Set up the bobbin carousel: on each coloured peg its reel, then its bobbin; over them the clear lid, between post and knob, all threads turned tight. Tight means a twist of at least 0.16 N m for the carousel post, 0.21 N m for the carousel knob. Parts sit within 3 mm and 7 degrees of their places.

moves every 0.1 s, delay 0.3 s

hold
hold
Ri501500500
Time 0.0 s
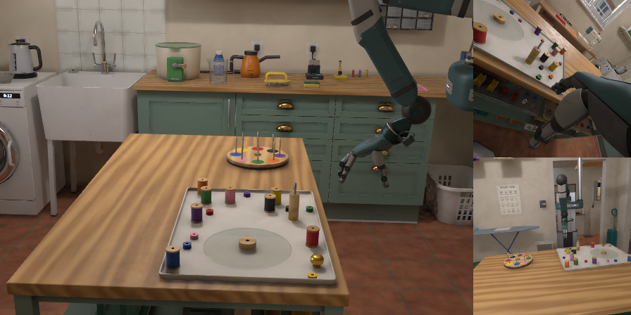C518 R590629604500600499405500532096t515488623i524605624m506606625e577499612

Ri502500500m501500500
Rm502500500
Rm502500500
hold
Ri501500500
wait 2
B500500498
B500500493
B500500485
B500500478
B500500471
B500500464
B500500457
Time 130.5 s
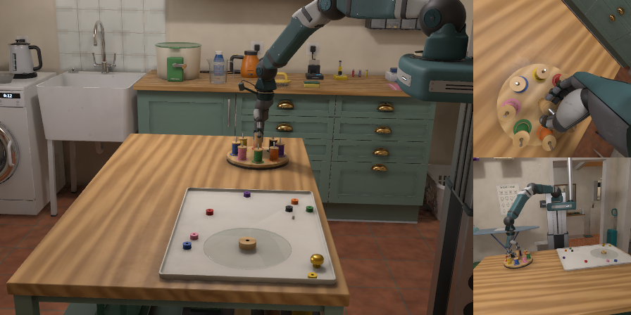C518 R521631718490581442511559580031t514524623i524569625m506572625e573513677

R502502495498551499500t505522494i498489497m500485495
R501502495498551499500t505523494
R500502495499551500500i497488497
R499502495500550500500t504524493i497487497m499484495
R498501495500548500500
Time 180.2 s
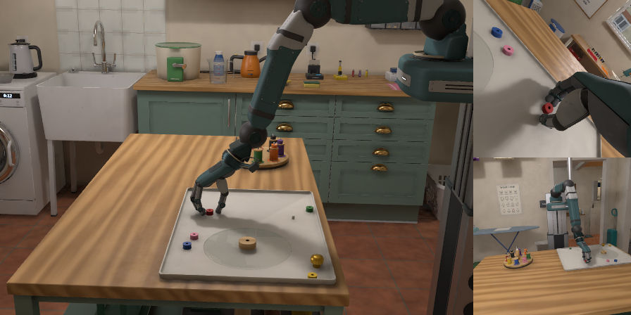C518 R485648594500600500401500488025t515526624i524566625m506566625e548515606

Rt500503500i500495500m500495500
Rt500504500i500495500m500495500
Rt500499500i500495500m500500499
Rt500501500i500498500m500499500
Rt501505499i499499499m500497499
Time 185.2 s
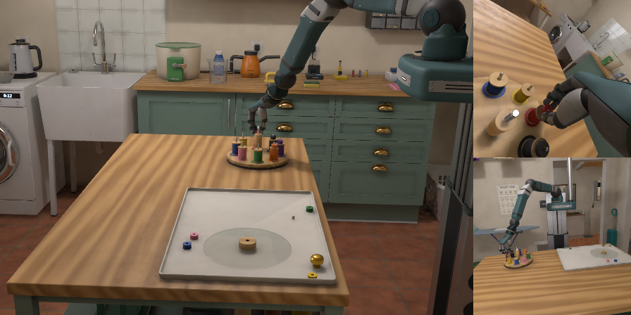C518 R520631737500600500433500575013t514530624i524557625m506559625e577506679

hold
Rt501507498i499498499m500496498
Rt500502500i500499500m500499500
Rt500498500i500502500m500502500
Rt500496500i500504500m500504500
Rt500494500i500509500m500508500
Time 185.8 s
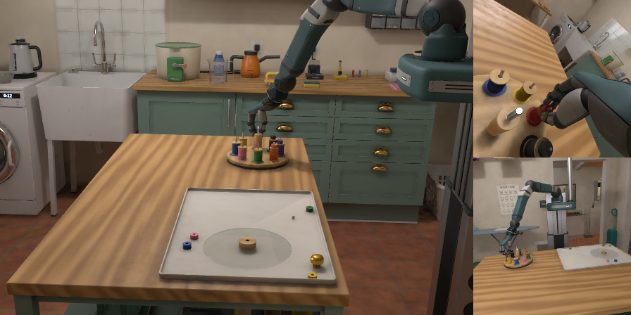C518 R520633737500600500433500575013t514530624i524557625m506559625e577508680

Rt501495500i500510500m500509500
Rt501499500i500507500m500508500
Rm500504500
Rt500502500m500500501
hold
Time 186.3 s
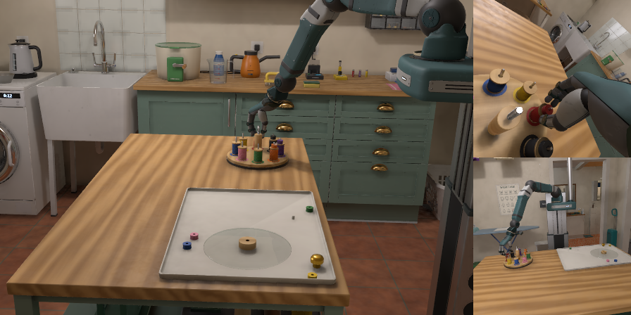C518 R520633737500600500433500575028t514524624i524566625m506568625e577508680

Rt500501500m500498500
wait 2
R500483500t500498500i500502500m500502500
R500465498
R498457490500499500500
R496460479500497500500
R492473465500494500500i500501500
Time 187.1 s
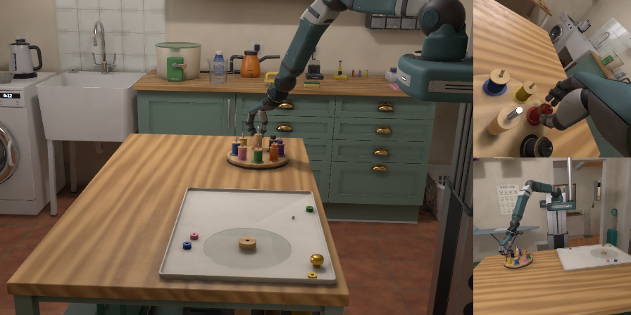C518 R520630737500600500433500575028t515525624i524568625m506568625e577506679

R489487453500492499500
R487497447499491499500
R487501445499491500500
R487503444500491500500
R487505445500490500500
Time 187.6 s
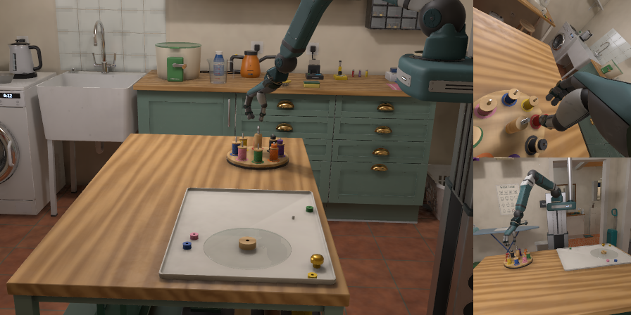C518 R517614723500600501428499569031t515524624i524570625m506570625e576488672

R487506445499490500500
R487506444499490500500
R487507444499490500500
R487508444500489500500
R487508445500489500500
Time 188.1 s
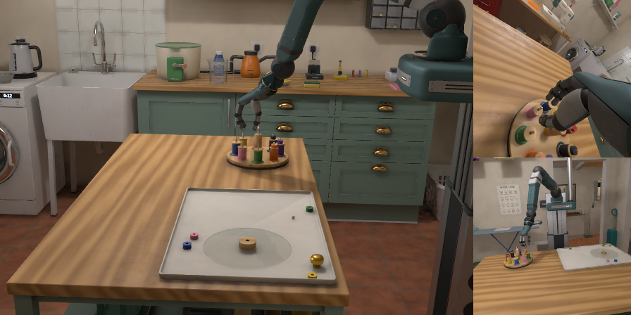C518 R511616695500600501417500555031t515524624i524571625m506570625e569484660

R487508445500489500500
R487507444499489500500
R487507444499489500500
R487507444500489500500
R488508444500488500500
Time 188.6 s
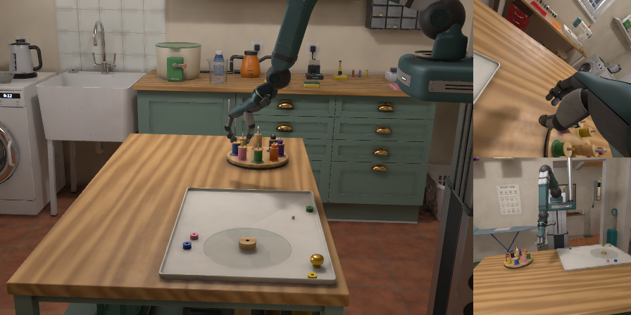C518 R504620666500600501407500538031t515524624i524571625m506570625e561485646

R488508444500489500500
R488507445499489500500
R488507444500489500500
R488508444500489501500
R488508444500489500500
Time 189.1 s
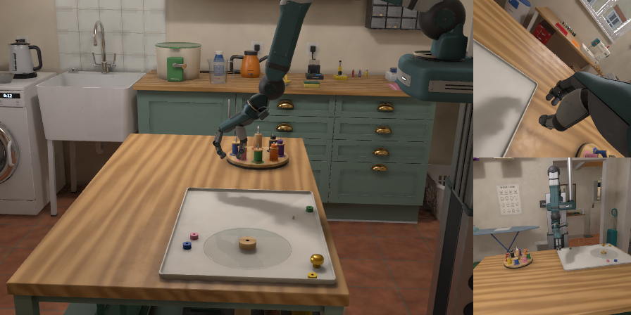C518 R497624638500600501402500517031t515524624i524571625m506570625e555488631

R488508444500489500500
R488507444499490500500
R489508444499490500500
R488508445500490501500
R489509445500490501500
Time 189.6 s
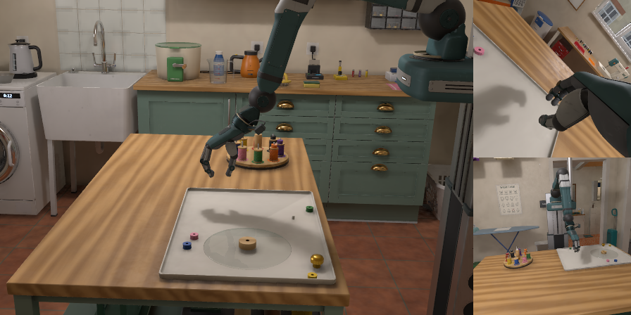C518 R490628609500600501400500496031t515524624i524571625m506570625e552493614

R489509445499491500500
R489510446499491500500
R489513446500491500500
R490515449500492500500
R492517460499494501500
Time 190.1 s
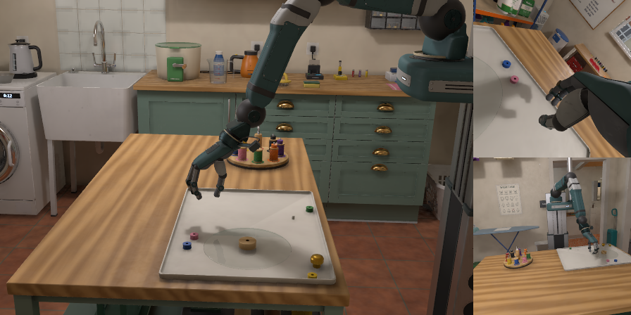C518 R483632580500600500402500479031t515524624i524571625m506570625e551502599

R495518473499496501500
R498512487
R500504496
hold
hold
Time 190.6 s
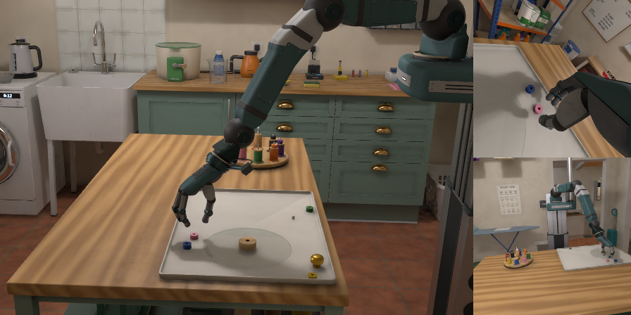C518 R477641558500600501406500466031t515524624i524571625m506570625e552517588

R499507500
R499514500
R499516500
R500513500
R501508501
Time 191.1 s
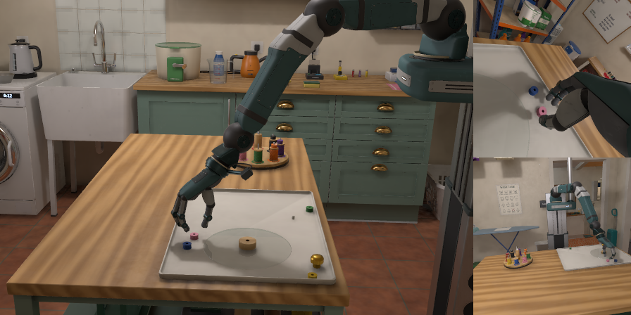C518 R477643557500600500406500466031t515524624i524571625m506570625e552520588

hold
hold
hold
Rt500505500i500496500m500495500
hold
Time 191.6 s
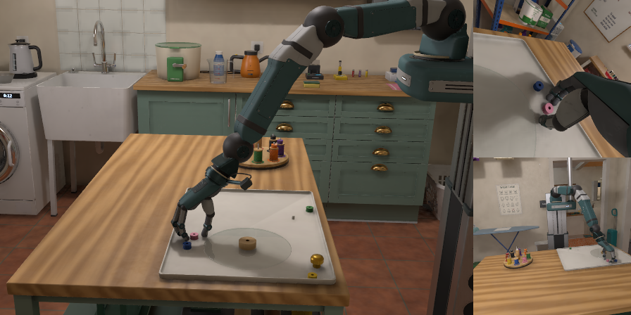C518 R477648557500600500406500466032t515524624i524571625m506570625e553525588

Ri500496500m500495500
Rt500505500i500496500m500495500
Rt500504500i500496500m500495500
Rt500504500i500496500m500495500
Rt500505500i500496500m500495500
Rt500501500i500496501m500500499
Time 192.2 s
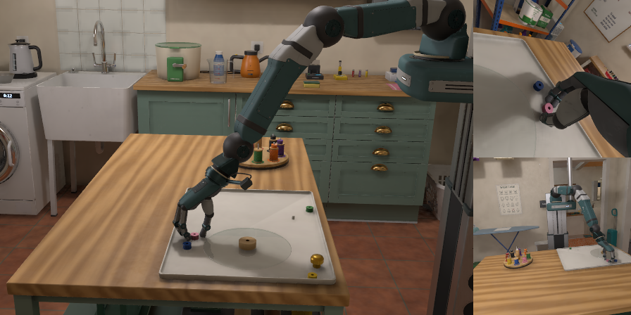C518 R477648557500600500406500466021t515529625i524565625m506564625e553525588

Ri500496500m500500499
Rt500500499i500495500
Rt500503499i500497499
Rt501507498m500498499
Rt501511498i499497499m500496499
